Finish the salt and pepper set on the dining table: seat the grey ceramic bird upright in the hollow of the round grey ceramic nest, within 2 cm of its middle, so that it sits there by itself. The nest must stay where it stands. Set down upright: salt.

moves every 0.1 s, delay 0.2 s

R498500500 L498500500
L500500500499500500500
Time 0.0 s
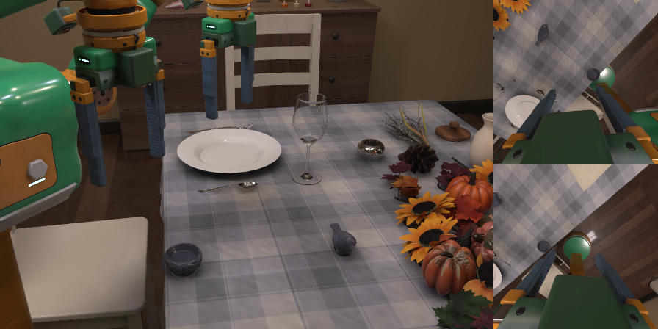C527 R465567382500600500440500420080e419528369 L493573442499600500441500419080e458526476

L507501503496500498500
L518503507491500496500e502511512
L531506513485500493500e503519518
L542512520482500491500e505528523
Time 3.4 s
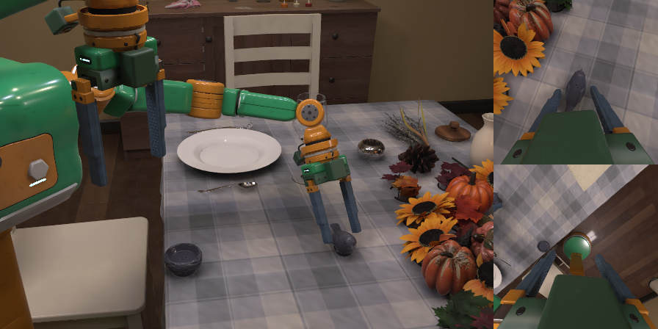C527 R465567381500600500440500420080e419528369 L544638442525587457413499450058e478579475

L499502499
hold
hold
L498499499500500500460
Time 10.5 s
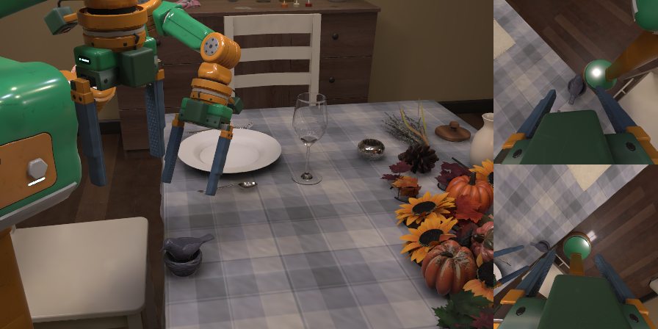C527 R465567382500600500440500420080e419528369 L473606435475587457413500550080e451544494

hold
hold
hold
hold
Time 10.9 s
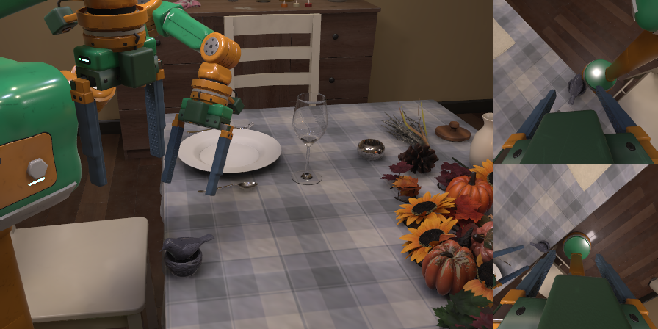C527 R465567382500600500440500420080e419528369 L473606435475587457413500550080e451544494

done
